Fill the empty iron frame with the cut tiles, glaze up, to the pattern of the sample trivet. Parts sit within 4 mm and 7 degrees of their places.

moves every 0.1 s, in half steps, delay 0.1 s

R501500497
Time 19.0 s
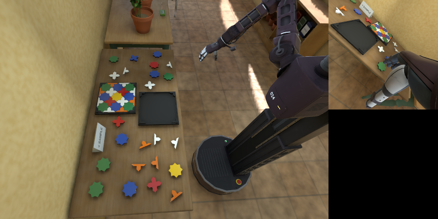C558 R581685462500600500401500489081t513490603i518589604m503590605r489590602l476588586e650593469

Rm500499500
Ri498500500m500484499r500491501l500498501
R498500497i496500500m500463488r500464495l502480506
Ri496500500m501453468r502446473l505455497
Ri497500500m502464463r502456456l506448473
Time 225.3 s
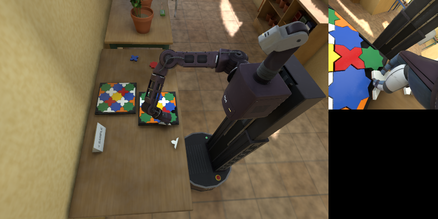C558 R516735377500600499600500505008t517525604i513554605m506538553r491536547l482535543e515647416

hold
Rt499514496i503485495
Rt498513496i502486495
Rt498512497i502487496
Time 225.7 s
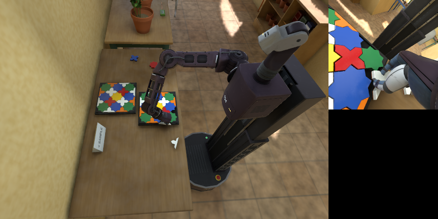C558 R516735377500600499600500505009t516525604i513554605m506538553r491536547l482535543e515647416

Rt498511497
Rt499510497i502489496
Ri502489497
Ri501490497
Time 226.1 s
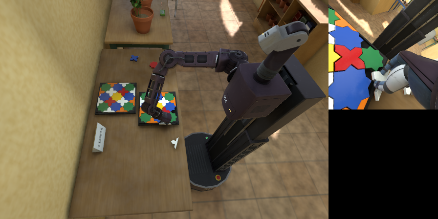C558 R516735377500600499600500505009t514524604i513554605m506538553r491536547l482535543e515647416

Rt501514496i502487496
Rt501515496i502485495
hold
hold
hold
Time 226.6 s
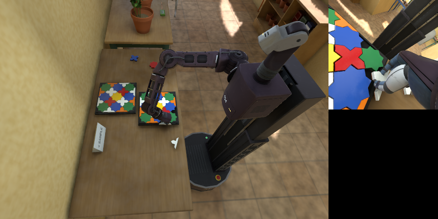C558 R516735377500600499600500505009t514524604i513554605m506538553r491536547l482535543e515647416

R504500499500496500500t500513496i502486496
R504500502i502487496
R503498508t500512496
R500498512t501511497i502488496
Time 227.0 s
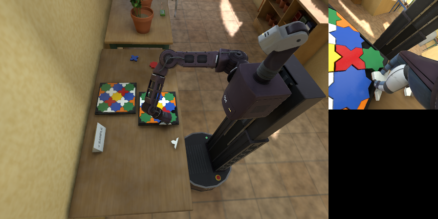C558 R516735378500600499600500507009t514524604i513554605m506538553r491536547l482535543e515647416

R502500513t501510498i502489497
R503500515t501511497i502488496
R502502511t500513496i502487496
R502504503t500510497i501490497
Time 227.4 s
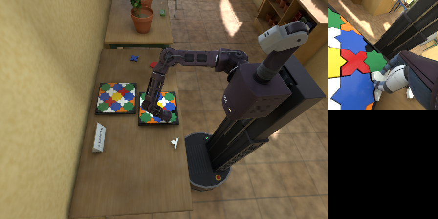C558 R516735381500600499600500506009t514524605i513554605m506538553r491536547l482535543e516647419

Rt500503499i500497499
Rt500499500i500501500
Rt500497500i500504500
Rt500495500i500505500
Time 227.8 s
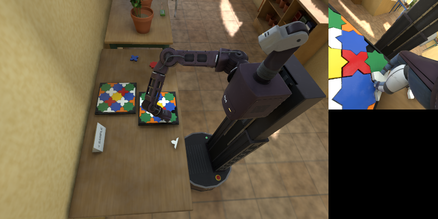C558 R516735381500600499600500506011t514523604i513555605m506538553r491536547l482535543e516647419

Rt500495500i500506500m500499504r500498502l500500502
Rt499495500i500505500m500500505r500498503l500499503
Rt499496500i500504500m500500505r500498505l500498505
Ri500503500m500500505l500499503
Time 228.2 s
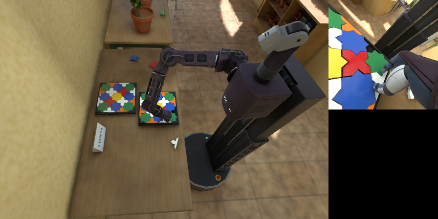C558 R516735381500600499600500506019t513518604i513561605m506537557r492534550l482534546e516647418

Rm500499504l500500503
Rm500499504r500500502l500500501
Ri500501501l500500501
Rt499500501i500500501r500500502l500500501
R501500497t499499501i500501501r500500502
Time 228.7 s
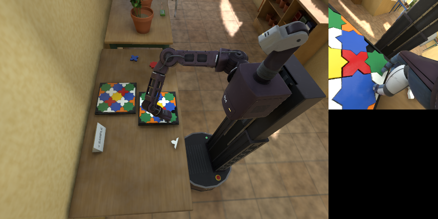C558 R516735381500600499600500506020t513516604i513562606m506536562r492534554l481533549e516647418

R503492493500508500500l501500501
R507484488500518500500t500500499i500501500
R511486476501534502500i500500499e504498521
R514494467501552502500i500499499e508510531
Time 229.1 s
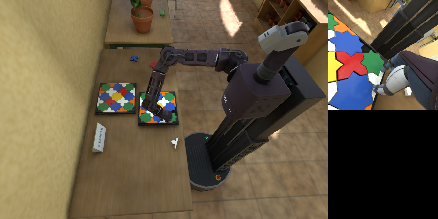C558 R517733378500600500600500492020t512517604i513563606m506536563r492534555l482533550e516646421

R517498460500562500500
R516498456499568498500
R517498453499570498500
R518498455500570500500
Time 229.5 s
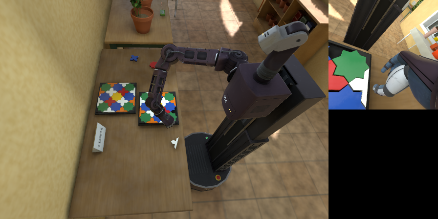C558 R520733369500600500584500445020t512517604i513562605m506536563r492534555l482533550e518647426

R518500455500570500500
R518500455498570501500
R519500452498570501500
R520498454497568499500
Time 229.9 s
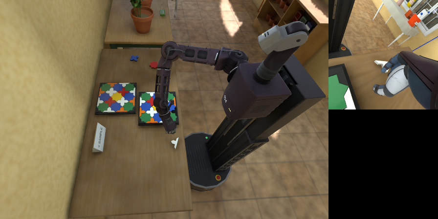C558 R524733360500600500545500411020t512517604i513562605m506536563r492534555l482533550e517642425

R515498464497550499500
R507500478500532500500e490474456
R506504487501524502500e496490472
R507504488501522502500
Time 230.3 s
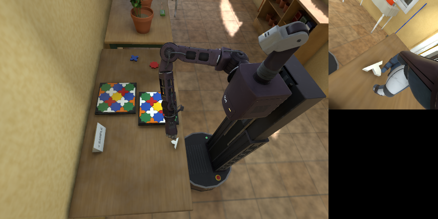C558 R526733354501600499518499402020t512517604i513562605m506536563r492534555l482533550e515636416

R507502486501522502500e499508498
R506504484501524502500e499518506
R511508476500534500500e500528500
R514510467499548498500e502546499
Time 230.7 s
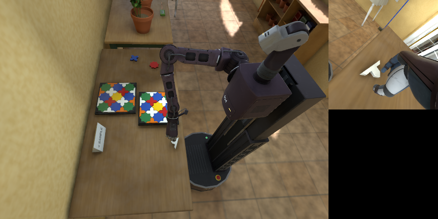C558 R527735351500600500496500400020t512517604i513562605m506536563r492534555l482533550e515639414

R514510470500544500500e504552502
R509510480500528500500e505546508
R505506490500514500500e505530511
Re502510506
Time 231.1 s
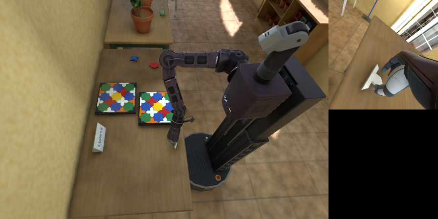C558 R529737346500600500472500404020t512517604i513562605m506536563r492534555l482533550e516648415

hold
hold
hold
hold
R501510497
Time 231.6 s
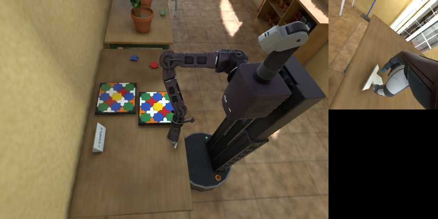C558 R529737346500600500472500404020t512517604i513562605m506536563r492534555l482533550e516648416

R502518499t500504500i500496500
R502518499e507526510
R502514499i500496500e507526514
Rt500503500i500496500e504514507
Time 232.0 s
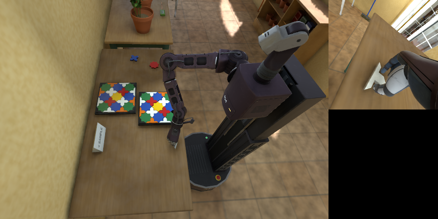C558 R529740346500600500472500404015t512520604i513559605m506536563r492534555l482533550e517653417

Rt500503500i500496500
Ri500496500
Rt500503500
Rt500499500i500499500
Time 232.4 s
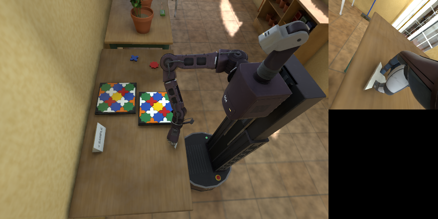C558 R529740346500600500472500404011t512522604i513555605m506536563r492534555l482533550e517654417

Rt501509498i501491497m500500499r500500499
Rt502518494i503482493m500500497r500500497l500500498e502506506
R502488499t503524491i504477490
R503476501i504479491m500500497
R503468512500498500500i503478491m500500497r500500498l501500498e501478523
